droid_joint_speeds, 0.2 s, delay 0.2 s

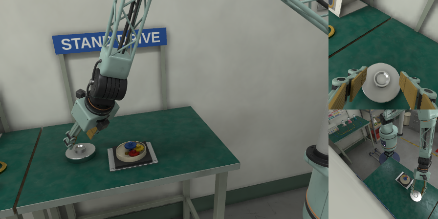R joints -70 50 108 -119 25 -30, 466 824 83, 53 37 -76, 57 -82 0, 80. Torso joints 153. Base. Camera -438 714 585, 88 -21 -42, -25 -97 -4

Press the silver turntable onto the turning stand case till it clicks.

[0.00, 0.00, 0.00, 0.00, 0.00, 0.00, 0.55, 0.000, 0.000, 0.000, 0.00]
